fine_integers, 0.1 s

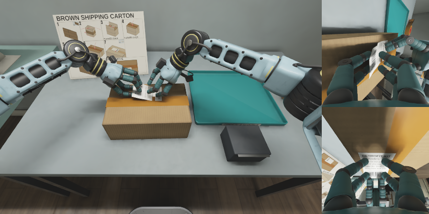R 540 25 141, -1 57 -82, -100 -3 0, 27, tips 18 -22 131, 19 21 130, -19 22 131, -19 -22 131. L 538 91 144, 2 -74 -67, 2 -67 74, 13, tips 19 15 130, 19 -14 130, -19 -15 131, -19 14 130. Base. Head 0 52. Camera 128 0 549, 62 0 -79, 0 -100 0
53981,2506,14103,-19010,18487,5979,2674,1842,-2217,13118,1857,2076,13034,-1857,2171,13131,-1857,-2206,13102,53751,9136,14445,23041,325,200,1276,1853,1456,13044,1857,-1441,13027,-1857,-1513,13061,-1857,1390,13029,0,0,0,-20,9022

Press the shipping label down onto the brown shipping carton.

53990,2545,13722,-19000,18488,5987,2928,1858,-2163,13119,1857,2371,13235,-1857,2197,13138,-1857,-2156,13106,53782,9166,14459,23041,327,196,1446,1853,1510,13043,1857,-1584,13124,-1857,-1951,13119,-1857,1477,13037,-4,4,0,-20,9022
